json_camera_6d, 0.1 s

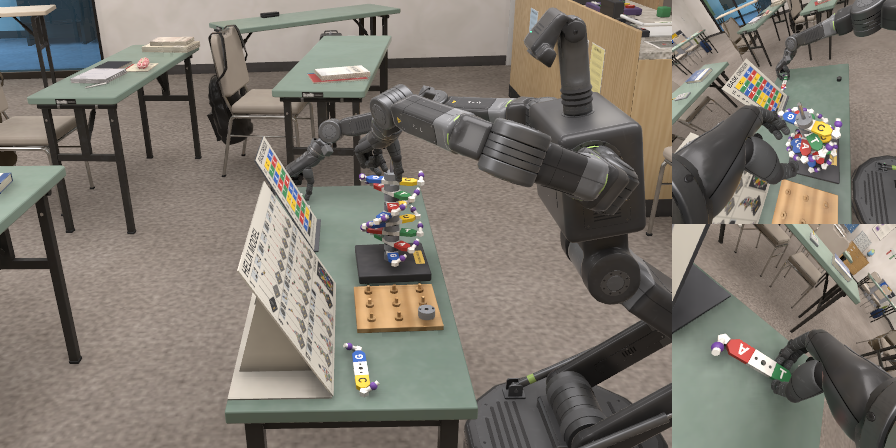R -109 -82 2163, 3 91 41, -100 5 -4, 23, tips 15 26 125, 24 64 126, 6 64 126, -10 40 66, -21 39 60. L 117 -114 1581, 28 79 55, 57 32 -76, 44, tips 15 -18 124, 24 -76 125, 6 -77 125, -10 -41 64, -22 -40 57. Base. Camera 821, -3 -91 -41
{"right": {"position": [-0.109, -0.082, 2.163], "rotation": [0.059, 0.407, -0.911, -0.998, 0.053, -0.041], "gripper": 0.023, "thumb": [0.015, 0.026, 0.125], "index": [0.024, 0.064, 0.126], "middle": [0.006, 0.064, 0.126], "ring": [-0.010, 0.040, 0.066], "little": [-0.021, 0.039, 0.060]}, "left": {"position": [0.117, -0.114, 1.581], "rotation": [0.774, -0.520, 0.360, 0.569, 0.323, -0.756], "gripper": 0.044, "thumb": [0.015, -0.018, 0.124], "index": [0.024, -0.076, 0.125], "middle": [0.006, -0.077, 0.125], "ring": [-0.010, -0.041, 0.064], "little": [-0.022, -0.040, 0.057]}, "base": [0.000, 0.000, 0.000]}

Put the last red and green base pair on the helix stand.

{"right": {"position": [-0.109, -0.080, 2.163], "rotation": [0.060, 0.407, -0.911, -0.998, 0.053, -0.042], "gripper": 0.007, "thumb": [0.016, 0.041, 0.121], "index": [0.023, 0.059, 0.124], "middle": [0.006, 0.060, 0.123], "ring": [-0.010, 0.040, 0.064], "little": [-0.021, 0.039, 0.058]}, "left": {"position": [0.132, -0.066, 1.556], "rotation": [0.815, -0.496, 0.299, 0.499, 0.339, -0.798], "gripper": 0.044, "thumb": [0.015, -0.017, 0.124], "index": [0.024, -0.076, 0.125], "middle": [0.006, -0.077, 0.126], "ring": [-0.010, -0.041, 0.065], "little": [-0.022, -0.040, 0.058]}, "base": [0.000, 0.000, 0.000]}
